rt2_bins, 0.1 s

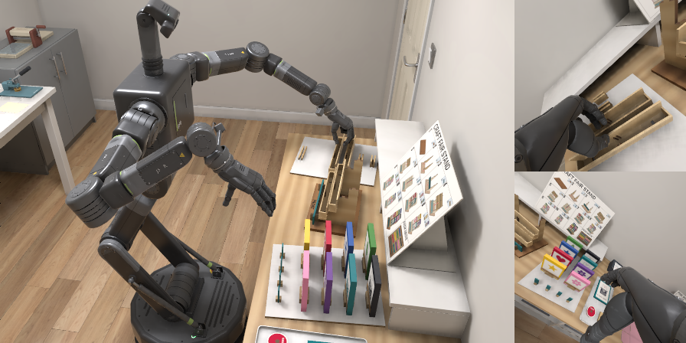R 376 -428 362, 0 0 -100, 100 1 0, 96, tips 15 -12 123, 21 106 124, 4 106 125, -13 107 122, -28 104 102. L 618 365 95, 0 -1 -100, -99 12 0, 16, tips 15 -32 124, 24 -62 126, 6 -62 126, -10 -41 66, -21 -39 60. Base. Camera 563 -1367 1128, -14 81 -57, 99 16 -1

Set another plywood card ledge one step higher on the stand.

0 128 128 128 128 128 128 0 128 128 128 128 128 128 128 128 128 128 128 128 128 128 128 128 128 128 128 128 128 213 128 128 128 128 128 128 128 128 128 128 128 128 128 128 128 128 128 128
